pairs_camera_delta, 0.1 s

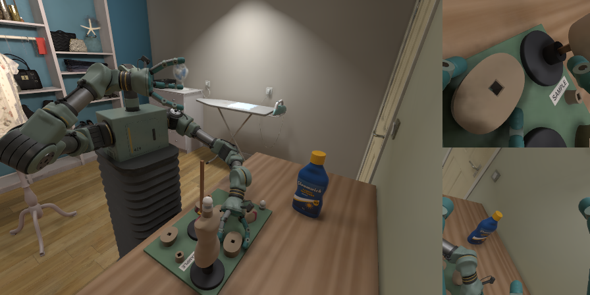R -138 -207 694, 98 2 21, 20 21 -96, 142, tips 0 -82 147, 71 41 147, -71 41 147. L 20 328 744, -25 86 -45, -36 -52 -78, 97, tips 0 69 147, 58 -34 147, -28 -16 147. Base. Camera 647, 3 -92 -40

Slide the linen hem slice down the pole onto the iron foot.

R: position x=+0 y=+0 z=+0 | L: position x=+0 y=+0 z=+0 grip=-7 thumb thumb_x=+0 thumb_y=+0 thumb_z=+0 index index_x=-6 index_y=+3 index_z=+0 middle middle_x=+4 middle_y=+2 middle_z=+1 | base forward=+0 left=+0 turn_left=+0.0
